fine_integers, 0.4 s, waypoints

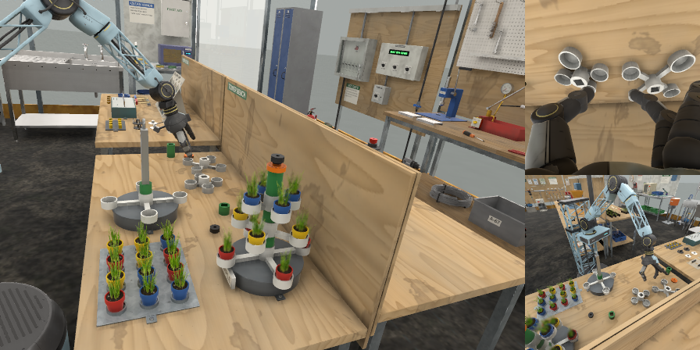R 865 -123 896, 33 -24 -91, 56 83 -1, 63, tips 0 -44 175, 30 125 157, 0 42 178, -30 125 157. Camera -15 -1368 1408, 69 62 -37, 69 -72 10
86495,-12265,89556,8046,26128,-1911,6279,0,-4417,17547,3034,12463,15711,0,4192,17794,-3034,12459,15714

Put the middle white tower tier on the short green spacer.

99488,-6247,85525,3716,27720,-651,6337,0,-4459,17553,3034,12457,15721,0,4223,17799,-3034,12453,15723
